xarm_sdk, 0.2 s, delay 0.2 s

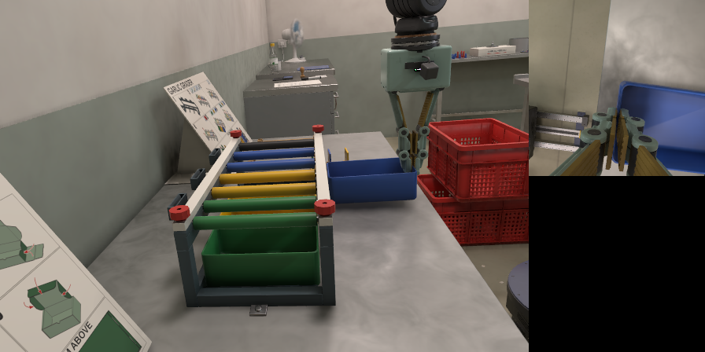R 702 426 81, 0 0 -100, 100 0 0, 2. Base. Camera 904 1300 372, 13 -94 -32, -99 -10 -9
arm.set_servo_cartesian([701.9, 426.3, 80.7, 180.0, 0.1, 89.9])
arm.set_gripper_position(10)
base.move(0.0, 0.0, 0.0)

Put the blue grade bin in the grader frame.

arm.set_servo_cartesian([779.3, 425.9, 75.9, 179.8, 0.0, 89.9])
arm.set_gripper_position(0)
base.move(0.1, 0.0, 0.0)
